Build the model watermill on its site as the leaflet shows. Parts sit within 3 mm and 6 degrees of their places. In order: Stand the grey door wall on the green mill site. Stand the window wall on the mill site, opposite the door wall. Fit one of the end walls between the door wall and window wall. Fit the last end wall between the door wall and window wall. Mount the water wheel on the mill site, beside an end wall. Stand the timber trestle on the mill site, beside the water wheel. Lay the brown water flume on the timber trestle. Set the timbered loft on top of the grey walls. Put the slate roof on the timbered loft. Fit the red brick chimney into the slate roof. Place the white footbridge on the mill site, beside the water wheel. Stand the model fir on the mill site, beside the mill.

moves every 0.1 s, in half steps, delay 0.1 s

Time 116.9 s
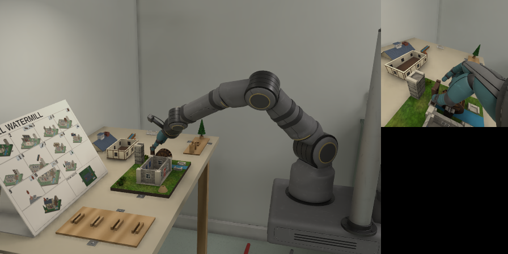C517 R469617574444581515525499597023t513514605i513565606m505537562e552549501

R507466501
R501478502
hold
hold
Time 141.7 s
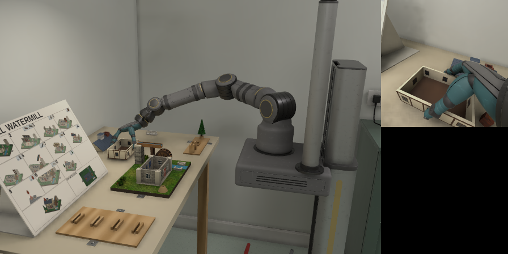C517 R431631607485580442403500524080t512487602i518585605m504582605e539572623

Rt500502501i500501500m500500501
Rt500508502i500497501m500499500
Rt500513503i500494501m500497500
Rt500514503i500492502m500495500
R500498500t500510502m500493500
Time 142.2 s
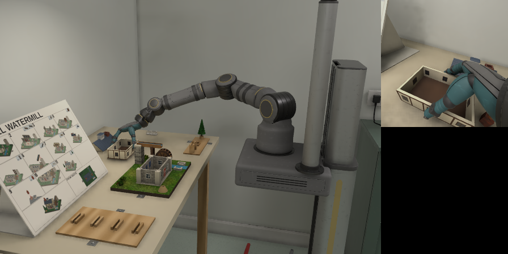C517 R431631607485580442403500524080t513489603i518585606m504582605e539572623

R500484500t500513503i499490501m500487499
R500464500t499512503i499489501
R505434496m500488500
R509412487501500497500t500515504i500494501m500490500
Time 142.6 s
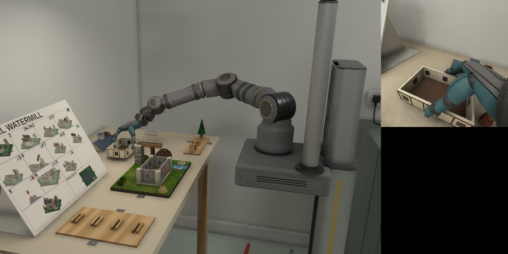C517 R431628607485580442403500524079t513489603i517581606m504581605e539569623

R520398471
R530394454
R543402435501500497500
R552416421
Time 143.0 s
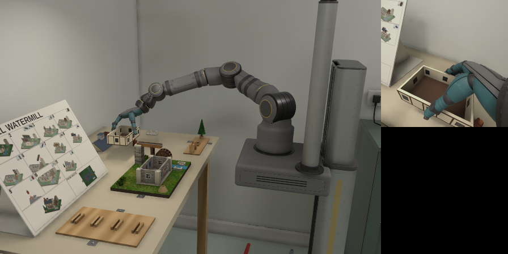C517 R434613603486580442403501524080t513488603i518582606m504581605e543558622

R562436408501500497500
R566452402501500497500
R568468397500500496500
R569480396
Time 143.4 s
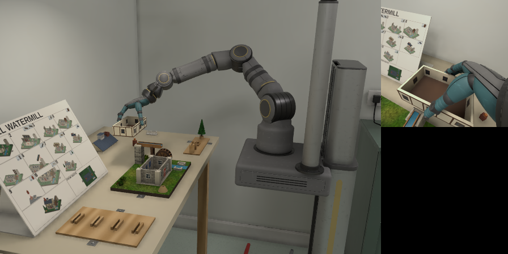C517 R445600586487581443403502525080t513488603i518582606m504581605e553537615

R571496395500500496500
R571506395t499516504
R571518395503500497500
R568530399
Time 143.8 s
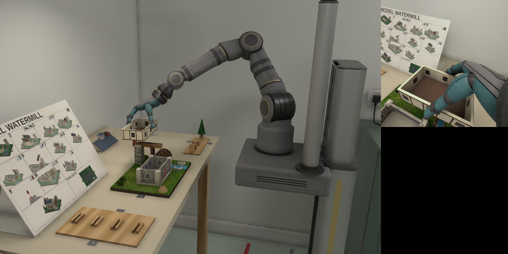C517 R456599570488582444403503525080t513488603i518582606m504581605e557529607

R561544407501500497500
R552554421
R535552447
R520544471501500497500
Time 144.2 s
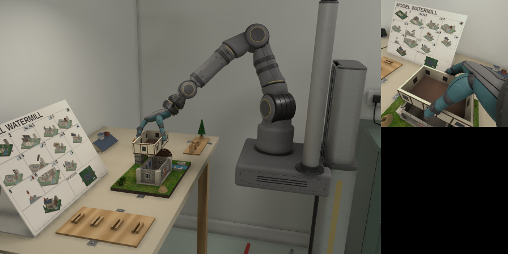C517 R467606553489582444403504525080t513488603i518582606m504581605e558522595

R508528490
hold
hold
hold
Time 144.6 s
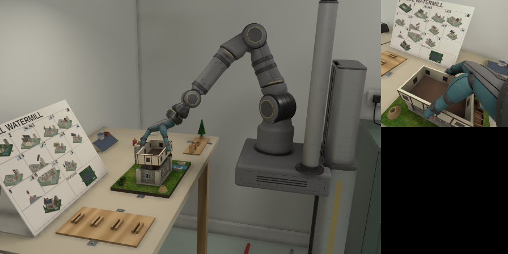C517 R470612549490583445403505525080t512488603i518582606m504581605e556522592

R499498503
hold
R499500503
R497504503
R497508503
R497510503t498515504
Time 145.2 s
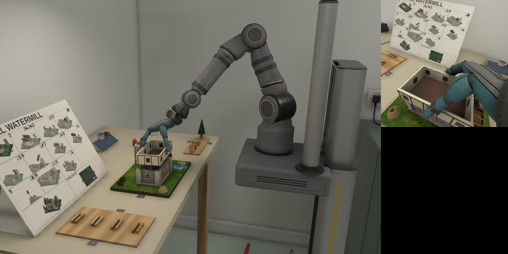C517 R469612549490583445403505525080t512488603i518582606m504581605e555522592

R499510503
R501510502
R500510500
R500508500
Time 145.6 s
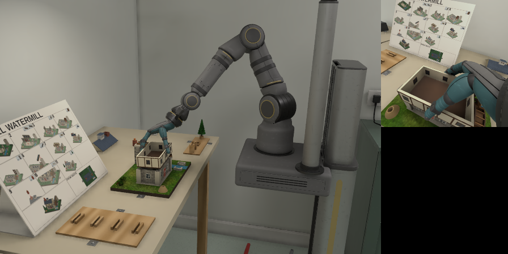C517 R469614549490583445403505525080t511488602i518582606m504581605e554522592

R498506501
R495502502
R495502502501500502500
R499502503502500505500
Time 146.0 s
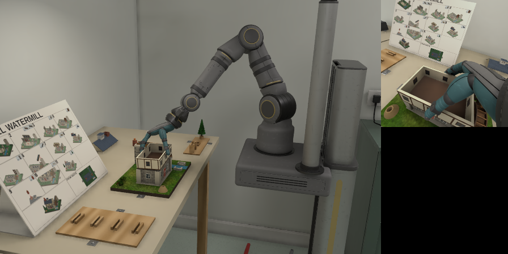C517 R469615549490583445403505525080t511488602i518582606m504581605e553523592

R503502501503500507500t501515504
R504502498
R503500497500500504500
R502502495
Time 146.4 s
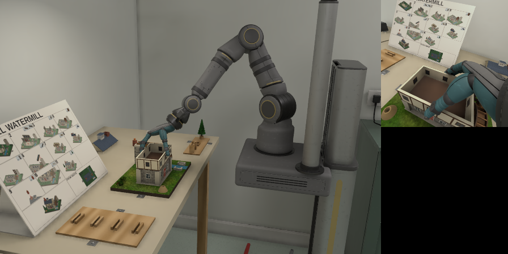C517 R469616549487583446403501525080t512488603i518582606m504581605e553523591

R501502497
R500504500496500502500e495502502
R500504504495500502500
R502504504492500501500
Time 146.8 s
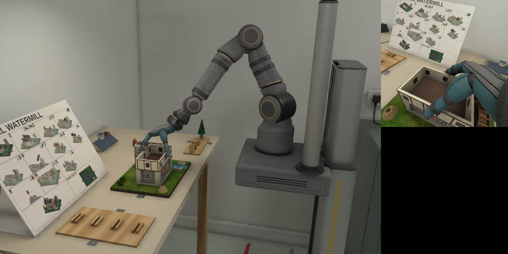C517 R469616548486582445403500525080t512488603i518582606m504581605e552523591

R502504504
hold
hold
hold
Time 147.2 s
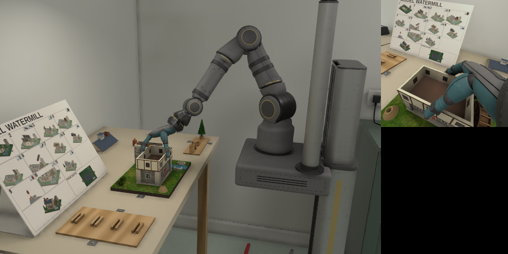C517 R469617549485581443403501526080t512488603i518582606m504581605e552524593

Rt499511503i500495501m500492500
Rt500504501i500498500m500497500
Rt500499500i500501500m500501500
Rt500499499i500501500m500501500
Rt500498499i500502500m500502500
Rt500497498i500502500m500502500
Rt500494497i500506498m500507500
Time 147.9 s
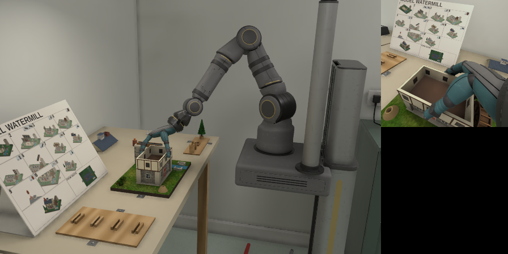C517 R469617549485581443403501526080t513487602i518585605m504584605e552524593

Rt500497498i500507497m500510498
Rt500500499
Rt500503501i500508496
R499498503i500506497
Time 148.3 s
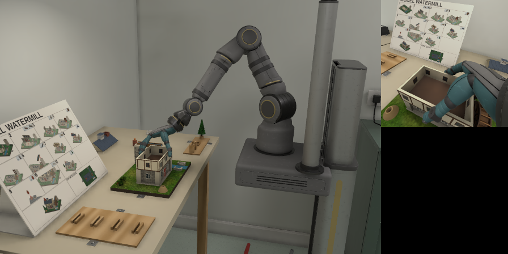C517 R469617549485581443403501525080t513483600i518588604m503592604e552524593

R500488511i500505498
R504474518
R504462524i500502499
R502456528
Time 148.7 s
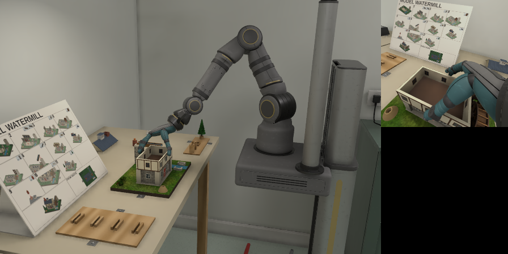C517 R470614550485581443403501525080t513486601i518593603m503594603e555523595

R492454530
R484454532
R477462532
R479472531
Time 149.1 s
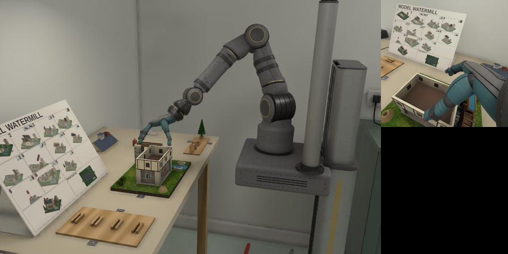C517 R469607555485581443403501526080t513486601i517591603m503594603e560523598

R484484523
hold
hold
hold
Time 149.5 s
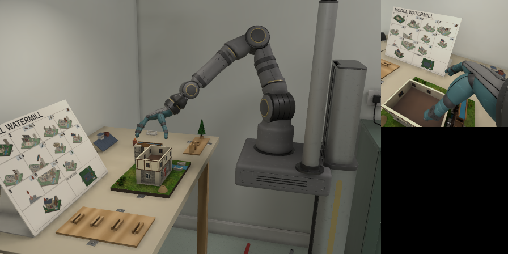C517 R466604559485581443403501525080t513486601i517591603m503594603e561524602

Ri500504498
Rt500500501i501502499
Rt500501502i501500500m501499501
Rt500503502i502499501m501497502
Rt500504502i502499501m502496502
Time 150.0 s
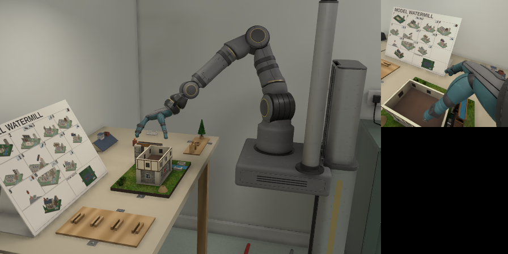C517 R466604559485581443403501525080t512485602i518590604m504594604e561524602

hold
hold
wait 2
B501500500
B510500500
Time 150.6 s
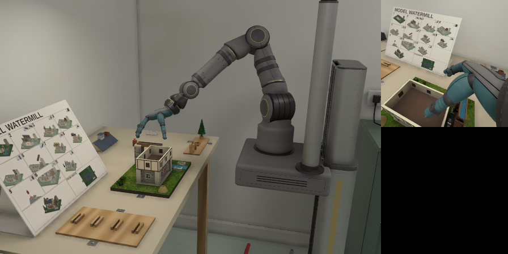C517 R466604559485581443403501525080t513489603i520587605m506590605e561524602

B525501500
B540501500
B547501500
B544501500
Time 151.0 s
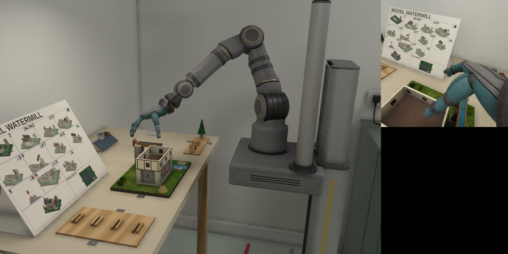C517 R458603561485581443403500525080t513489603i520587605m506590605e552525604

B530501500
B513500500
hold
hold
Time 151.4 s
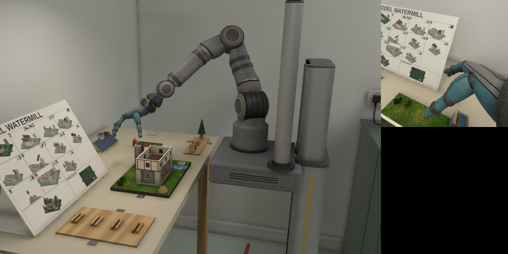C517 R444604564486581443403501525080t513489603i520587605m506590605e540524608

hold
hold
hold
hold
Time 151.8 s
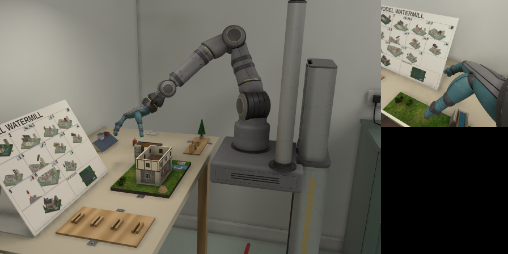C517 R445604564485581443403501525080t513489603i520587605m506590605e540524607

R488500517504500498500t500508501i500496500m500496500
R474502534512500497500t500514501i500491500m500490500
R457504550524500494500t500516501i500489500m500488500
R450506555533500491500t500513500m500488500
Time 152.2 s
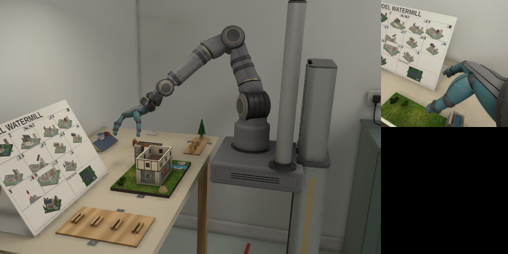C517 R443604567486583446403501525070t513499604i520580607m506584605e539525608

R448506559540500491500t500512500i500492499m500488500
R447506561544500491500t500506500i500490500m500488500
R446504564546500490500t500505500i500495500m500495500
R446506564546500490500i500495500m500495500
